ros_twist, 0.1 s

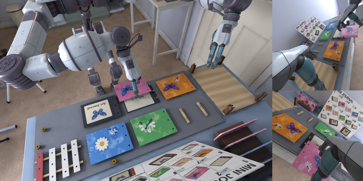R 648 78 848, -18 1 -98, 98 -6 -18, 93, tips 18 -15 151, 30 52 80, 6 144 153. L 733 490 941, -1 0 -100, -72 69 0, 119, tips 22 14 152, 30 -130 154, 6 -130 154. Base. Camera 1129 -100 1449, -56 23 -80, 41 91 -3

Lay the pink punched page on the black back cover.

right_twist: {linear: {x: 0.020, y: -0.001, z: -0.006}, angular: {x: -0.06, y: -0.19, z: 0.00}}
right_gripper: {position: 0.093}
right_thumb: {thumb_x: 0.000, thumb_y: 0.000, thumb_z: 0.000}
right_index: {index_x: 0.000, index_y: 0.000, index_z: 0.000}
right_middle: {middle_x: 0.000, middle_y: 0.000, middle_z: 0.000}
left_twist: {linear: {x: 0.000, y: 0.000, z: 0.000}, angular: {x: 0.00, y: 0.00, z: 0.00}}
left_gripper: {position: 0.119}
left_thumb: {thumb_x: 0.000, thumb_y: 0.000, thumb_z: 0.000}
left_index: {index_x: 0.000, index_y: 0.000, index_z: 0.000}
left_middle: {middle_x: 0.000, middle_y: 0.000, middle_z: 0.000}
cmd_vel: {linear: {x: 0.000, y: 0.000}, angular: {z: 0.00}}
